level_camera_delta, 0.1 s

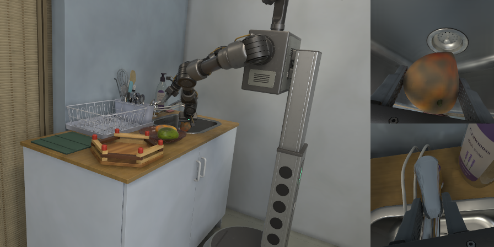R -115 342 2013, -54 82 22, 38 0 93, 29. L 44 468 1863, -9 76 64, -99 0 -14, 72. Base. Camera 1311, 2 24 97, 100 -9 0

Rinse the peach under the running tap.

R498497499500500500471 L495510531521500503498 B500500500
